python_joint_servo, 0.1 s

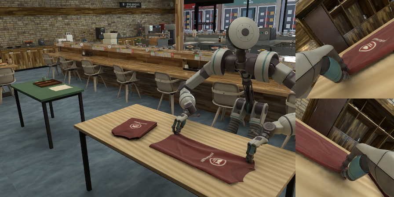R joints 19 54 -31 126 -21 -49 72, 591 -265 31, 46 0 -89, 89 -1 46, 0, tips 23 50 153, 31 67 155, 4 58 153. L joints 16 62 -27 123 -20 -41 80, 594 333 30, 46 -1 -89, -89 1 -46, 0, tips 22 -44 154, 30 -63 155, 6 -65 154. Torso joints 451. Base. Camera 2020 899 909, -66 -69 -30, -71 70 -4
right.servo_j([0.340, 0.937, -0.540, 2.196, -0.358, -0.861, 1.265])
right.gripper.move(0.000)
right.move_thumb(0.023, 0.050, 0.153)
right.move_index(0.031, 0.067, 0.155)
right.move_middle(0.004, 0.058, 0.153)
left.servo_j([0.280, 1.088, -0.477, 2.148, -0.346, -0.721, 1.388])
left.gripper.move(0.000)
left.move_thumb(0.022, -0.044, 0.154)
left.move_index(0.030, -0.063, 0.155)
left.move_middle(0.006, -0.065, 0.154)
torso.move(0.451)
base.move(0.000, 0.000, 0.000)

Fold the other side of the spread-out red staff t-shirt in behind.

right.servo_j([0.353, 0.902, -0.565, 2.206, -0.371, -0.892, 1.242])
right.move_thumb(0.027, 0.086, 0.136)
right.move_index(0.029, 0.041, 0.142)
right.move_middle(0.007, 0.049, 0.148)
left.servo_j([0.243, 1.121, -0.447, 2.135, -0.359, -0.686, 1.429])
left.move_thumb(0.026, -0.086, 0.135)
left.move_index(0.028, -0.036, 0.142)
left.move_middle(0.007, -0.054, 0.148)
